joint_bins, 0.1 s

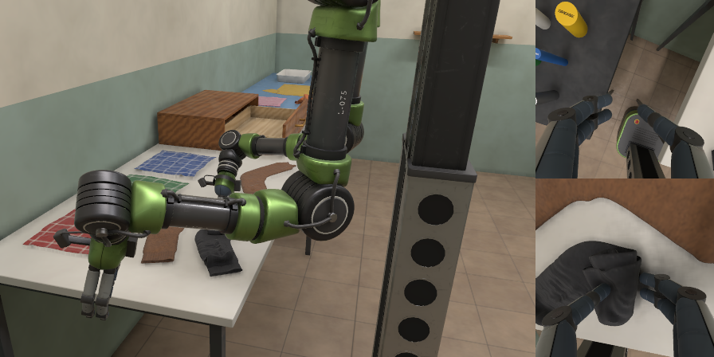R joints 16 -5 86 50 -97 72, 407 -196 22, 0 21 -98, 2 -98 -21, 39, tips 0 -28 145, 12 28 146, -12 28 146. L joints 36 -4 109 43 -106 77, 433 373 150, 20 6 -98, 26 -97 0, 34, tips 0 26 145, 12 -25 147, -12 -25 147. Torso joints 751. Base. Camera 21 938 642, 20 -91 -37, -97 -23 3

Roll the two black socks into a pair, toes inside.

128 128 127 130 128 128 68 128 127 129 128 130 129 128 129 128 128 128 128 128 128 128 69 128 128 128 128 128 128 128 128 128 128 128 128 128
